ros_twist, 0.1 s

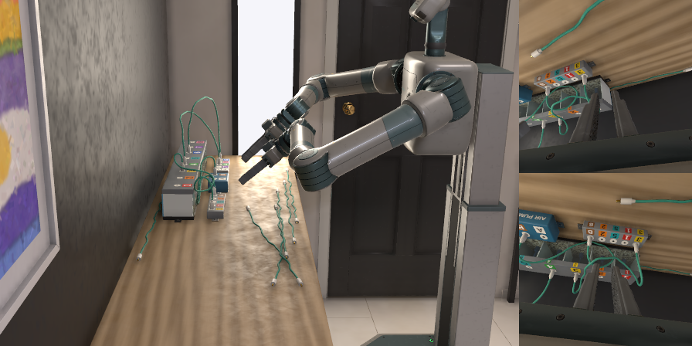R 648 -242 195, 72 0 -70, 0 100 0, 22. L 650 -42 175, 72 -19 -67, 25 97 0, 22. Base. Camera 624 2048 827, -1 -96 -29, -100 1 1

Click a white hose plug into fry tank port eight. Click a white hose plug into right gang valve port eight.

right_twist: {linear: {x: 0.000, y: 0.000, z: 0.000}, angular: {x: 0.00, y: 0.00, z: 0.00}}
right_gripper: {position: 0.022}
left_twist: {linear: {x: 0.000, y: 0.000, z: 0.000}, angular: {x: 0.00, y: 0.00, z: 0.00}}
left_gripper: {position: 0.022}
cmd_vel: {linear: {x: -0.076, y: 0.221}, angular: {z: -0.01}}
